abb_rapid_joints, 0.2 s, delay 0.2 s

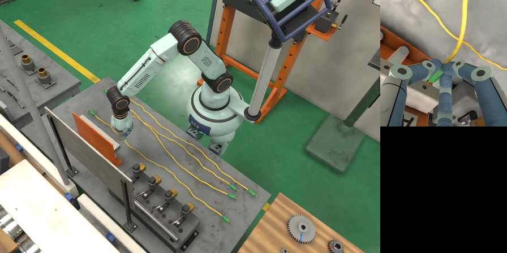R joints 19 24 101 2 50 -118, 452 -160 975, -2 -1 -100, -14 99 0, 2, tips 0 -12 147, 5 4 144, -6 7 145. Torso joints 280. Base. Camera 981 515 2117, -53 -33 -78, -63 77 10
MoveAbsJ [18.9,23.7,100.8,2.2,49.6,-118.1], vmax, fine, tool0;
g_MoveTo 2.4;
Set_thumb [0.0,-12.1,146.8];
Set_index [4.6,3.9,143.9];
Set_middle [-6.3,7.2,145.1];
Set_torso [280.0];
Set_base [0.0,0.0,0.0];

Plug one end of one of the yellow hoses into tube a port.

MoveAbsJ [18.6,24.1,100.0,2.7,48.9,-118.2], vmax, fine, tool0;
g_MoveTo 0.0;
Set_thumb [0.0,-1.1,141.7];
Set_index [-2.0,-0.7,140.2];
Set_middle [1.6,-0.6,140.0];
